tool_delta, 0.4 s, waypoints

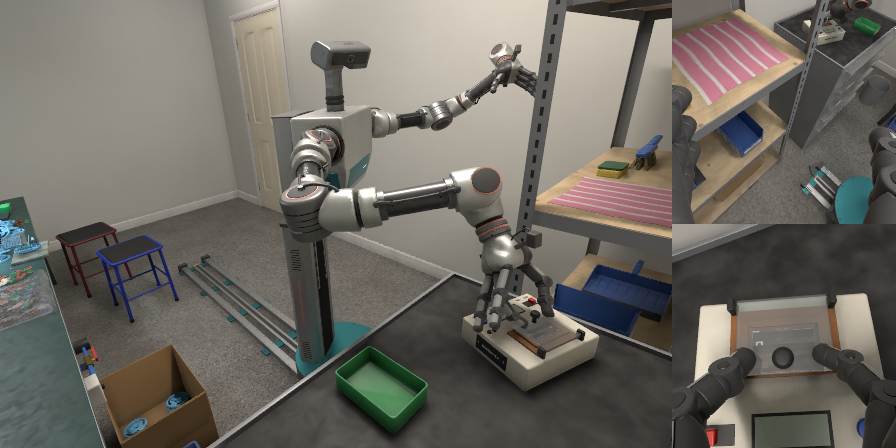R 324 418 526, 27 74 -62, -92 1 -40, 42, tips 0 -31 145, 23 103 129, 0 29 146, -23 103 129. L 620 98 1332, -11 48 -87, -99 -4 10, 126, tips 0 76 145, 23 -74 147, 0 -74 147, -23 -74 147. Base. Camera 500, -3 39 92, 100 7 0

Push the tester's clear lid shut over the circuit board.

R516504458504501500535t500480500i500500500m500520501r500500500 L501499501500500500500 B500500500
